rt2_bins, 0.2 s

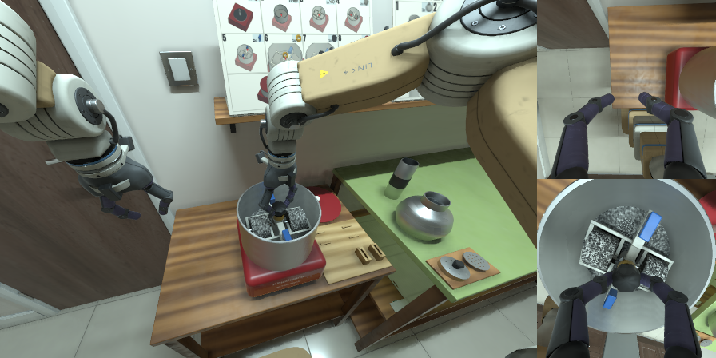R 430 -130 253, 0 0 -100, 41 -91 0, 31, tips 0 -24 145, 0 23 145. L 420 164 325, 24 2 -97, 3 -100 -2, 35, tips 0 26 146, 0 -26 147. Base. Head -14 38. Camera 112 -20 615, 76 -19 -62, -24 -97 0

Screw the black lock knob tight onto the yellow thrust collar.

0 128 128 128 128 129 41 223 128 126 129 128 130 130 128 128 128 128 128 128 182 128 128 128 128 128 128 128 128 128 128 128
